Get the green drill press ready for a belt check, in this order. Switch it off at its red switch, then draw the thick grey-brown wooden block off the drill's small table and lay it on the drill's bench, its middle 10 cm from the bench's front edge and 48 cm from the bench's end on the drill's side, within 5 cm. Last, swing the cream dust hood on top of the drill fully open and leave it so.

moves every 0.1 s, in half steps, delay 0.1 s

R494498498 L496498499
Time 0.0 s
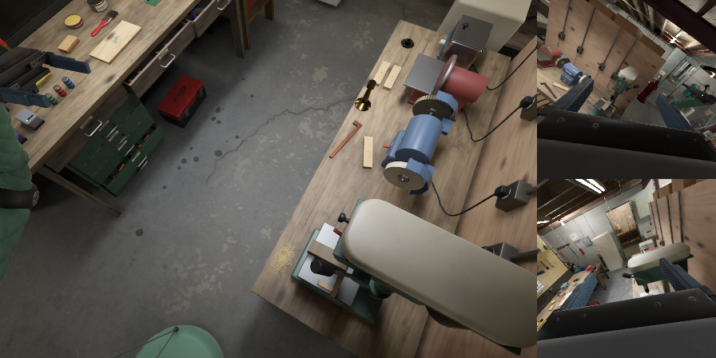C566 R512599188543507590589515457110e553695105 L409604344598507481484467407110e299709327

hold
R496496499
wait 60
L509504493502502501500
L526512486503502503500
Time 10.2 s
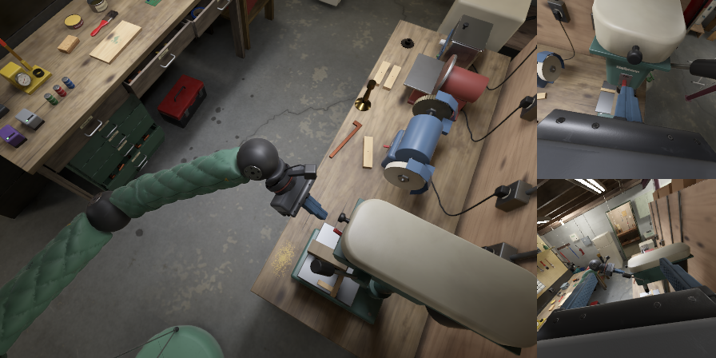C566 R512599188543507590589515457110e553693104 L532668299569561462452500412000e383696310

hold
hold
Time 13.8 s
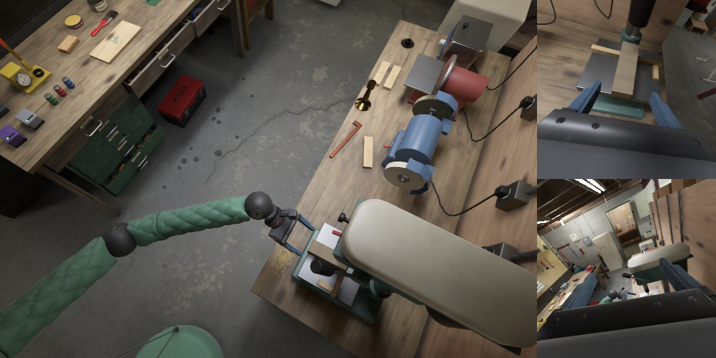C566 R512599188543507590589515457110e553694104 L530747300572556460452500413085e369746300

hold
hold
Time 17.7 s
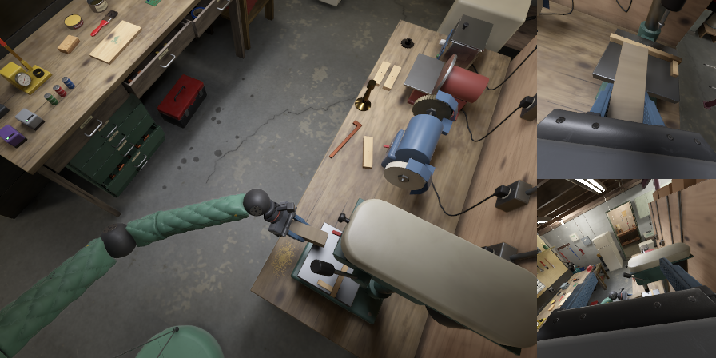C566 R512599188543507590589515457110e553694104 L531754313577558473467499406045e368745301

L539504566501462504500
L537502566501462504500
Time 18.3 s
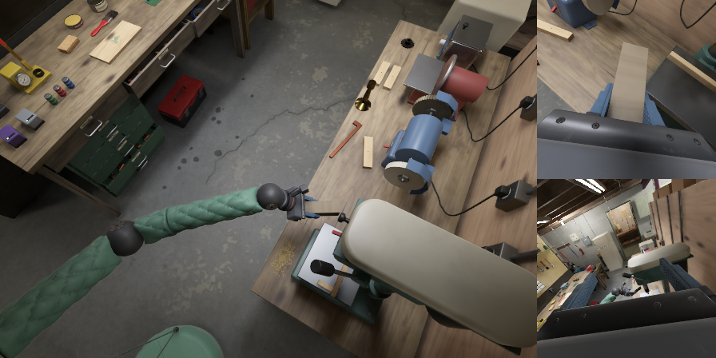C566 R512599188543507590589515457110e553694104 L544758335577563504507498400045e381736299

L532568560503470503500
L525578551501476503500
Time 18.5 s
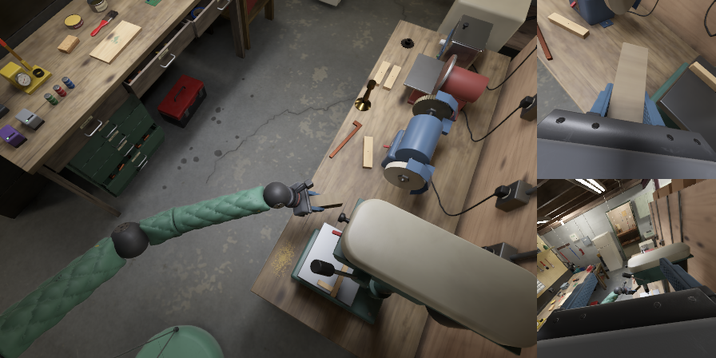C566 R512599188543507590589515457110e553694104 L548764343575565514520499402045e387734295

L517578542501480503500
L512566534501484503500
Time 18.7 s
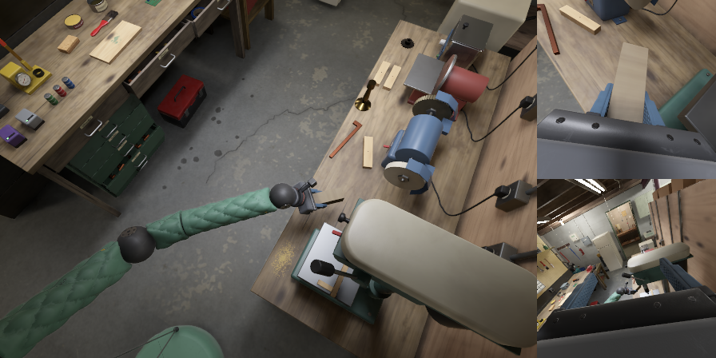C566 R512599188543507590589515457110e553693104 L551774348573566520527499404045e393734291

L505550521502490501500
L502532511502494501500
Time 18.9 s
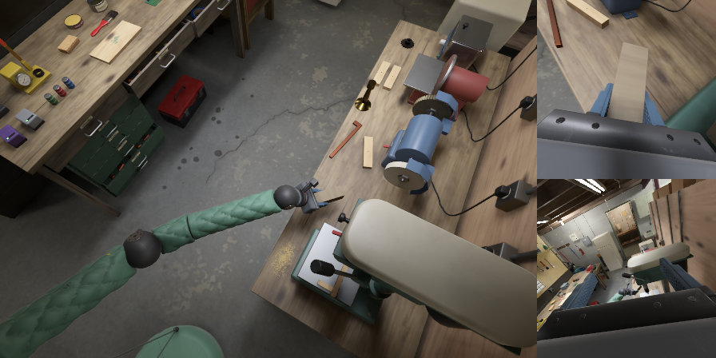C566 R512599188543507590589515457110e553693104 L553782352571566524533499406045e397733288

L498518506502496501500
L497506501
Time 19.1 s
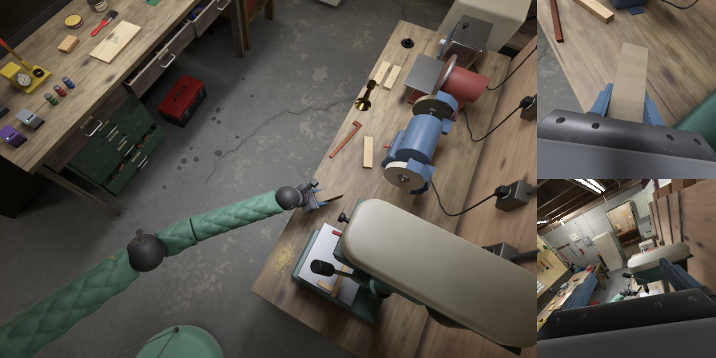C566 R512599188543507590589515457110e553693104 L554784353570566525534500406045e399733286

L494500500500498500500
hold
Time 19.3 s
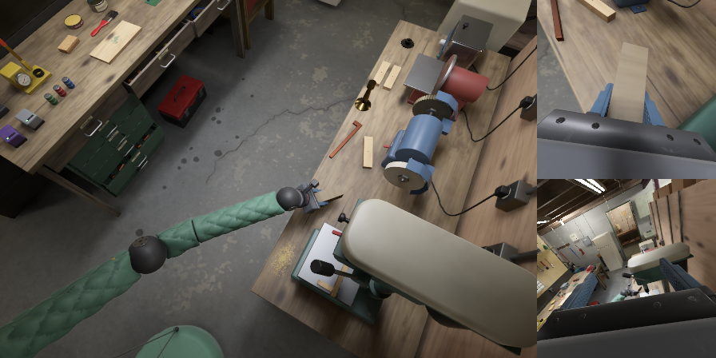C566 R512599188543507590589515457110e553693104 L554786354570567526535500406045e400732286

hold
L495506496
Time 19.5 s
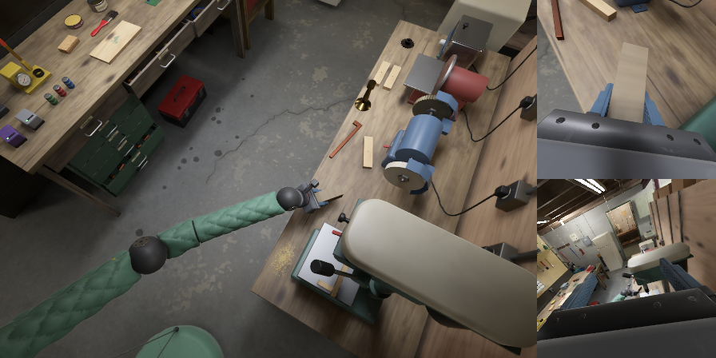C566 R512599188543507590589515457110e553693104 L554786354570567526535500406045e400732286

L495520496
L493534496
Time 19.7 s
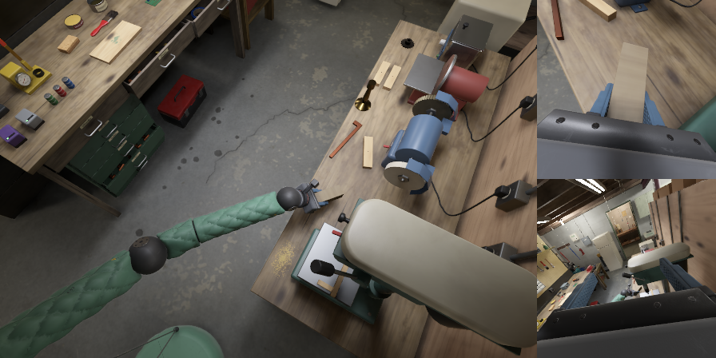C566 R512599188543507590589515457110e553693104 L554788354570567526535500406045e401733284

L493540496
L491536495
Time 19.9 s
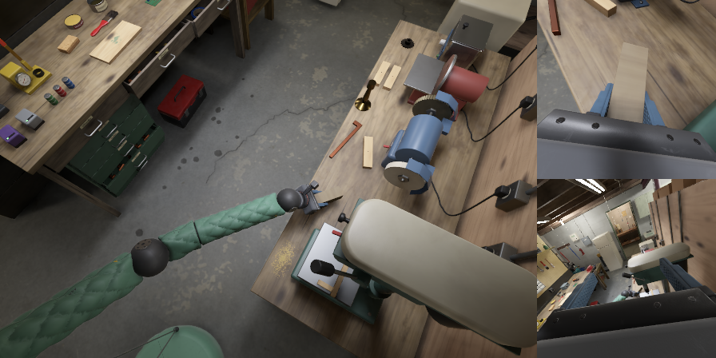C566 R512599188543507590589515457110e553693104 L554792354570567526535500406045e404733282

L490526492
L490514492
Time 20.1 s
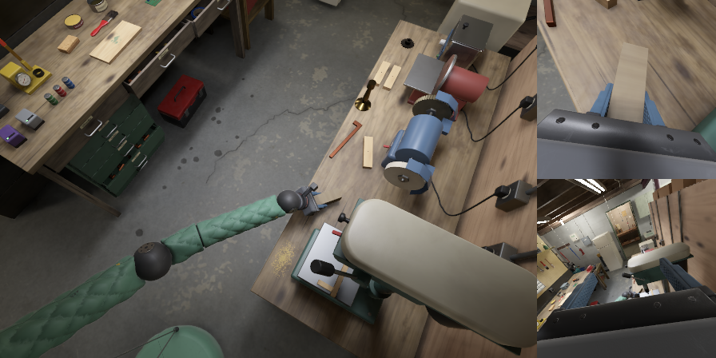C566 R512599188543507590589515457110e553693104 L554797354570567526535500406045e406733280

L489504494e538470475
Le532468481
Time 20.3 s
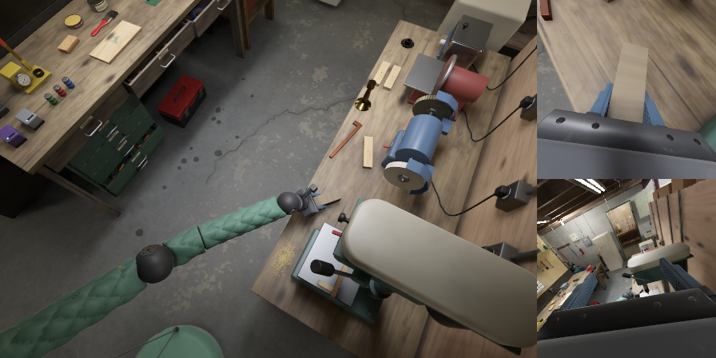C566 R512599188543507590589515457110e553693104 L554799353570566526535500406045e407732279

L484494497499500502526
hold
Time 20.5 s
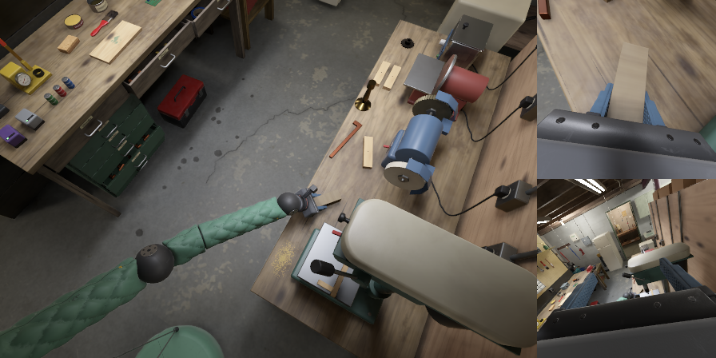C566 R512599188543507590589515457110e553693104 L554799354570566526535500406045e407730279

hold
hold
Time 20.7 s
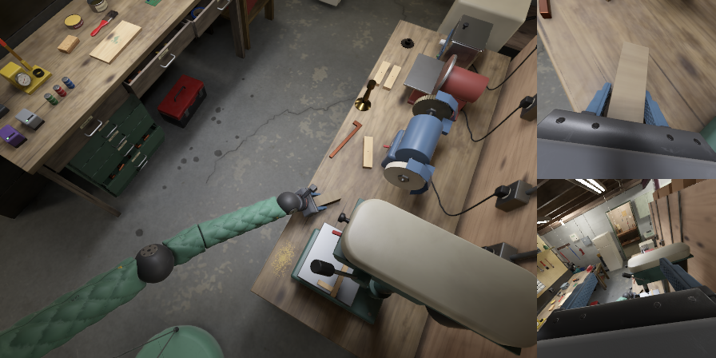C566 R512599188543507590589515457110e553693104 L554799354570567526535500406070e407730279

hold
hold
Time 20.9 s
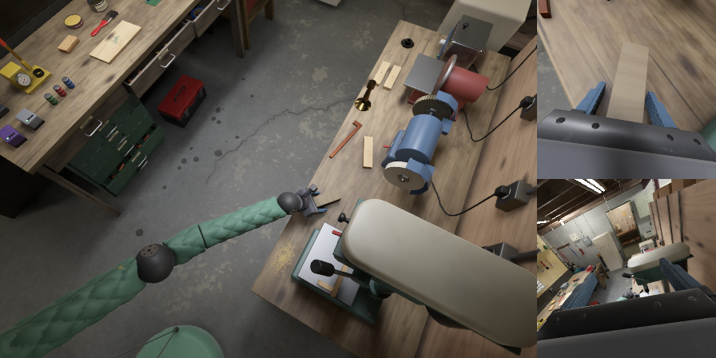C566 R512599188543507590589515457110e553693104 L554799354570567526535500406071e408730279

L486476491
L482458490501500498500
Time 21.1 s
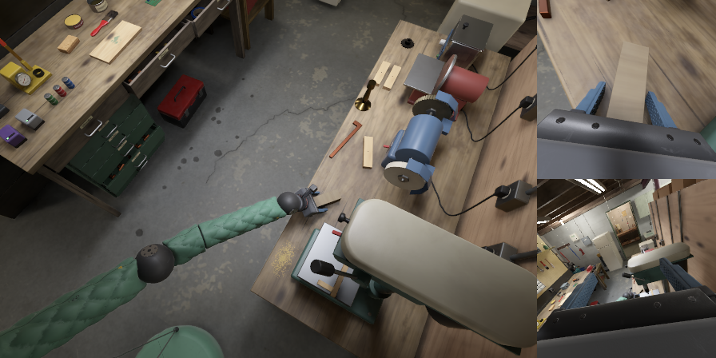C566 R512599188543507590589515457110e553693104 L554798354570567526535500406071e406731281

L474436491e456494548
L471418486501502498500e453484551
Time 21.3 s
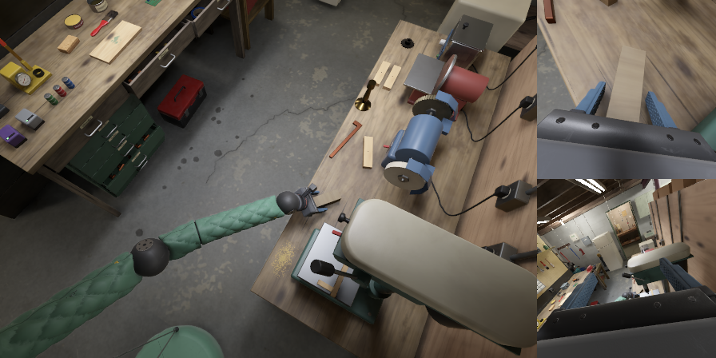C566 R512599188543507590589515457110e553693104 L552793353570566526535500406071e398731288

L471400479504506499500e456480548
L474392472507510498500
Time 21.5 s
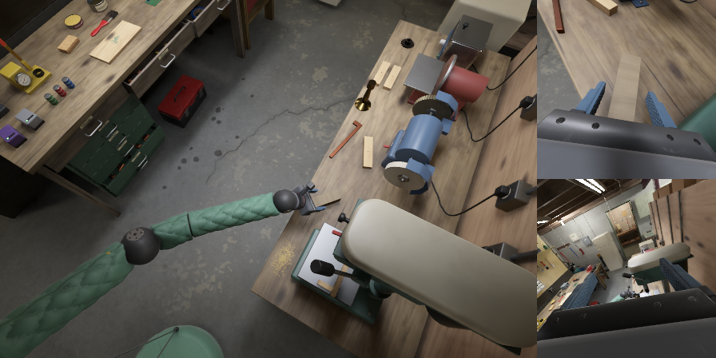C566 R512599188543507590589515457110e553693104 L548780351571566526533502406071e390729296

L476392466510516497500
L479390463511520498500
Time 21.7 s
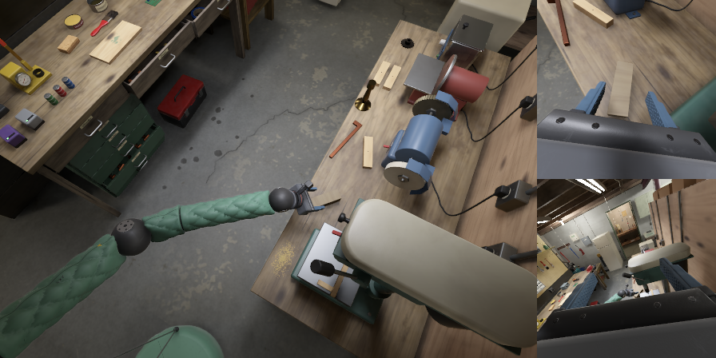C566 R512599188543507590589515457110e553694104 L546772348572564525529505404071e383727301

L480390459514522496500
L480390459514522496479
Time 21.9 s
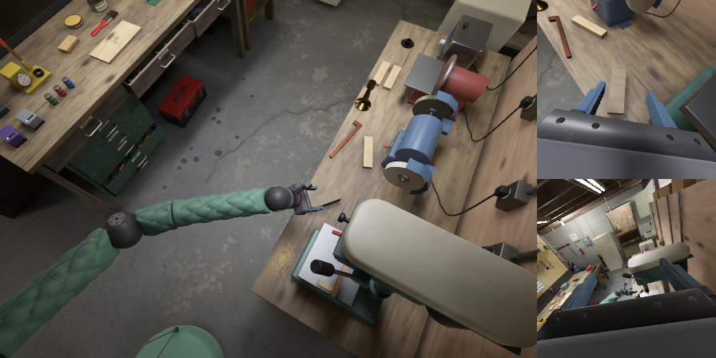C566 R512599188543507590589515457110e553694104 L544758343576562522520511403071e378724306

L480392461514522496500
L480390461514522496500
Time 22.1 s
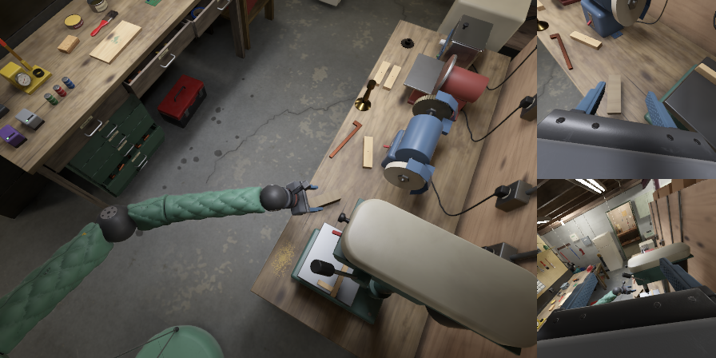C566 R512599188543507590589515457110e553694104 L542747339578560519512516402050e374720310

L480392459514520496500
L480392459514520496500
